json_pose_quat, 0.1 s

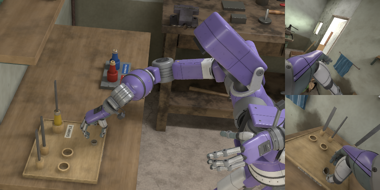R 616 -64 61, 0 0 -100, 100 1 0, 39, tips 15 20 124, 24 74 125, 7 74 125, -10 40 66. L 249 380 456, 84 -38 -38, -44 -89 -7, 96, tips 15 12 123, 21 -106 124, 4 -106 125, -13 -107 122. Base. Camera 523 1239 1291, -5 -79 -61, -100 2 6
{"right": {"position": [0.616, -0.064, 0.061], "rotation": [0.000, -0.703, -0.711, 0.001], "gripper": 0.039, "thumb": [0.015, 0.020, 0.124], "index": [0.024, 0.074, 0.125], "middle": [0.007, 0.074, 0.125], "ring": [-0.010, 0.040, 0.066]}, "left": {"position": [0.249, 0.380, 0.456], "rotation": [0.097, 0.805, -0.209, 0.547], "gripper": 0.096, "thumb": [0.015, 0.012, 0.123], "index": [0.021, -0.106, 0.124], "middle": [0.004, -0.106, 0.125], "ring": [-0.013, -0.107, 0.122]}, "base": [0.000, 0.000, 0.000]}

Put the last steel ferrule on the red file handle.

{"right": {"position": [0.618, -0.061, 0.040], "rotation": [0.000, -0.703, -0.711, 0.000], "gripper": 0.033, "thumb": [0.015, 0.026, 0.124], "index": [0.024, 0.072, 0.125], "middle": [0.007, 0.073, 0.125], "ring": [-0.010, 0.040, 0.065]}, "left": {"position": [0.249, 0.381, 0.456]}}
